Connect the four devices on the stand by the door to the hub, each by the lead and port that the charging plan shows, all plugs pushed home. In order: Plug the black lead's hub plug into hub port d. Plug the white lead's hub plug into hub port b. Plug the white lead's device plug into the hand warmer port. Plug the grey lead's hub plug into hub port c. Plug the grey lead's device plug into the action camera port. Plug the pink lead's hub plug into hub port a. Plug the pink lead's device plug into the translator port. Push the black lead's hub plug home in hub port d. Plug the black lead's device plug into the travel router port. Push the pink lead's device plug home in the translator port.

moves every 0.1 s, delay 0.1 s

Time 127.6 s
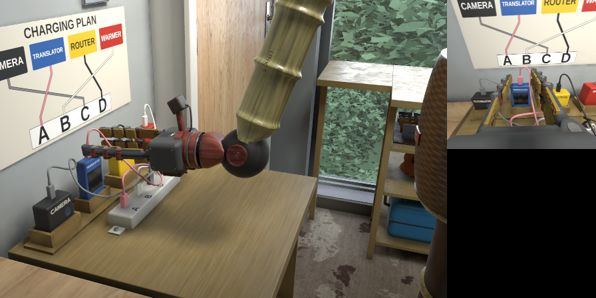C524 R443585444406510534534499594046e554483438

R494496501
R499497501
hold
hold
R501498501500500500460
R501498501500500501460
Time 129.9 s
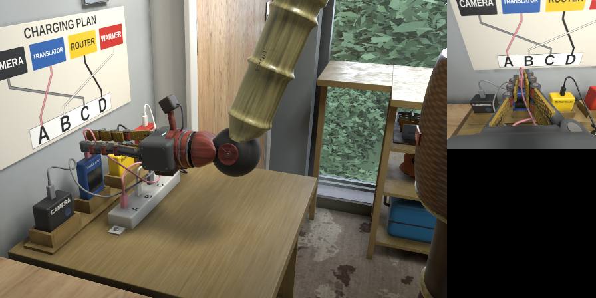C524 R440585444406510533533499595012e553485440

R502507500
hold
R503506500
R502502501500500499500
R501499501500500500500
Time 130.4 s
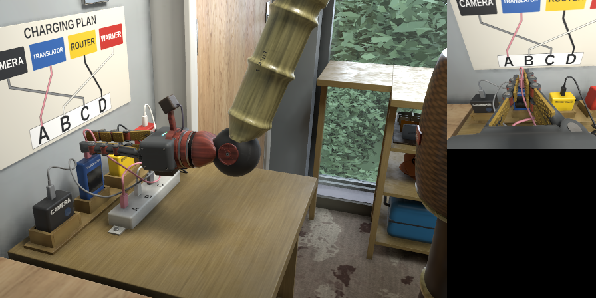C524 R440585444406511532532499595012e552485440

R501498501
hold
hold
R503498500500500500534
hold
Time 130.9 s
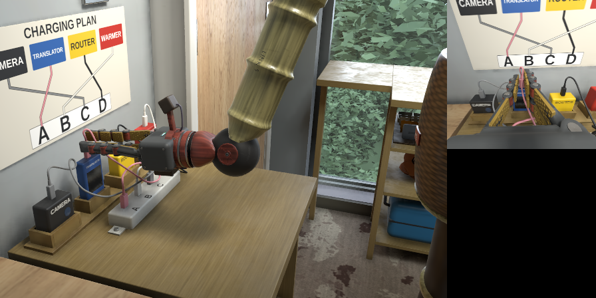C524 R440585444406510532532499595012e553485440

hold
hold
hold
R501497501
hold
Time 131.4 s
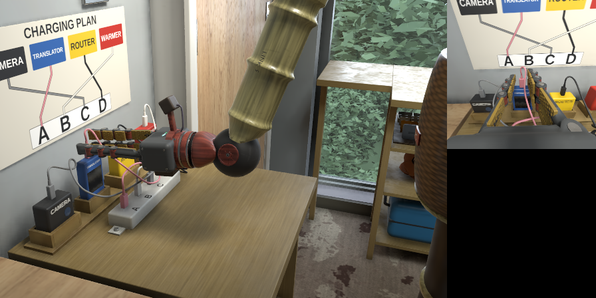C524 R440585444406511532532499595033e553485440

hold
R501497501500500500514
R502498504
R505497507
R514495503
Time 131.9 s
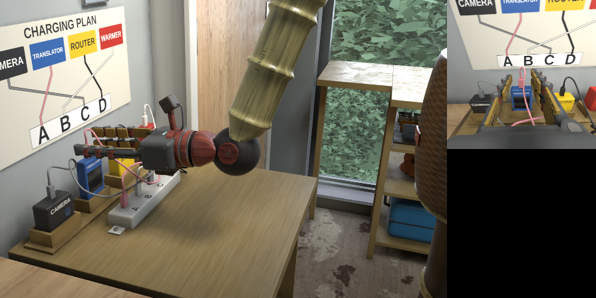C524 R440585445406511532532499595046e553484440

R523490495500500500515
R534485489499500498500
R540480487498500496505
R540471487497500492500
R537467488496501488500
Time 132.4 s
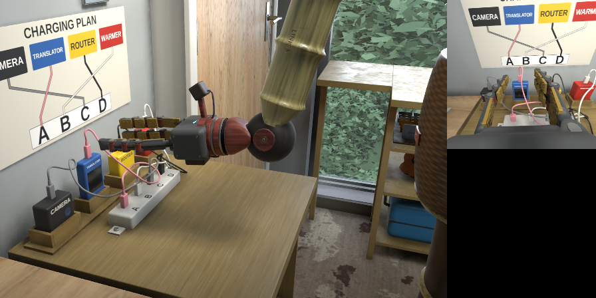C524 R456579441406516531532499595063e558473437

R534464489495501487500
R531468491496500487503
R524474493497500489500
R516482495497501492500
R508490497
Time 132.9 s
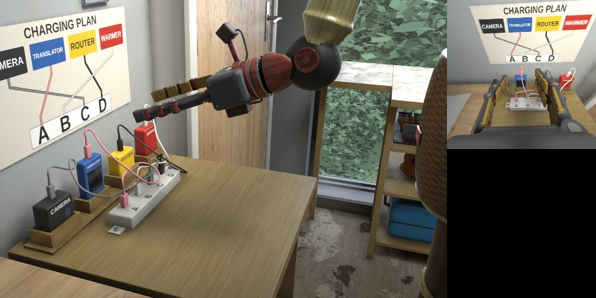C524 R472563436412537529531499595066e573444437

R503495499
hold
R501498501500500500500
hold
hold
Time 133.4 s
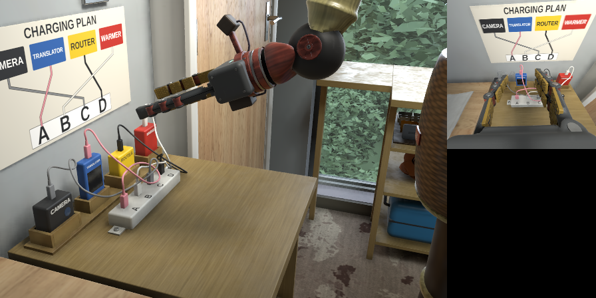C524 R472562435413539530532500595066e575440437

hold
hold
hold
hold
hold
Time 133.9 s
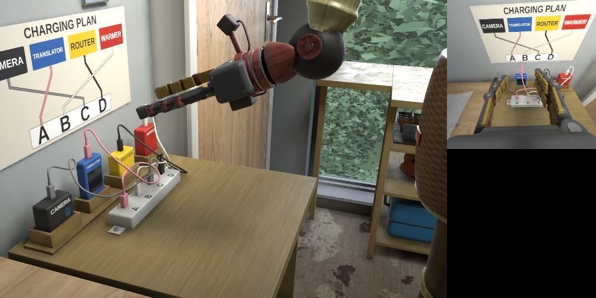C524 R472562435413539530532500595066e575440437

done
